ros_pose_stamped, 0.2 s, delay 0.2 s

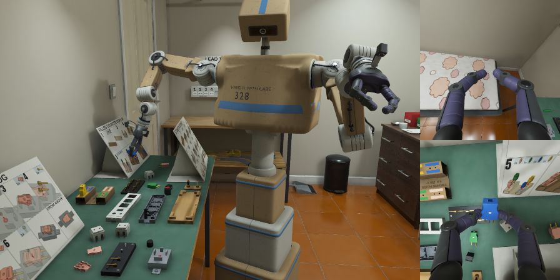R 168 -613 151, 17 -32 -93, -94 -34 -5, 25, tips 0 -21 145, 0 20 146. L 544 446 493, 86 27 -44, 40 -89 22, 11, tips 0 14 146, 0 -14 146. Base. Camera 1310 463 587, -85 -47 -24, -49 87 0
right_pose: {position: {x: 0.1683, y: -0.6132, z: 0.1510}, orientation: {x: 0.801, y: -0.569, z: 0.164, w: 0.086}}
right_gripper: {position: 0.0247}
right_thumb: {thumb_x: 0.0000, thumb_y: -0.0212, thumb_z: 0.1452}
right_index: {index_x: 0.0000, index_y: 0.0201, index_z: 0.1459}
left_pose: {position: {x: 0.5443, y: 0.4464, z: 0.4928}, orientation: {x: -0.816, y: -0.233, z: -0.529, w: 0.017}}
left_gripper: {position: 0.0110}
left_thumb: {thumb_x: 0.0000, thumb_y: 0.0137, thumb_z: 0.1457}
left_index: {index_x: 0.0000, index_y: -0.0139, index_z: 0.1462}
base: {forward: 0.0000, left: 0.0000, turn_left: 0.000}

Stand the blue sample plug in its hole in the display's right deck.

right_pose: {position: {x: 0.2651, y: -0.6332, z: 0.1559}, orientation: {x: 0.786, y: -0.534, z: 0.271, w: 0.154}}
right_gripper: {position: 0.0099}
right_thumb: {thumb_x: 0.0000, thumb_y: -0.0014, thumb_z: 0.1374}
right_index: {index_x: 0.0000, index_y: -0.0098, index_z: 0.1326}
left_pose: {position: {x: 0.5442, y: 0.4465, z: 0.4928}, orientation: {x: -0.816, y: -0.234, z: -0.529, w: 0.016}}
left_gripper: {position: 0.0111}
left_thumb: {thumb_x: 0.0000, thumb_y: 0.0132, thumb_z: 0.1455}
left_index: {index_x: 0.0000, index_y: -0.0140, index_z: 0.1461}
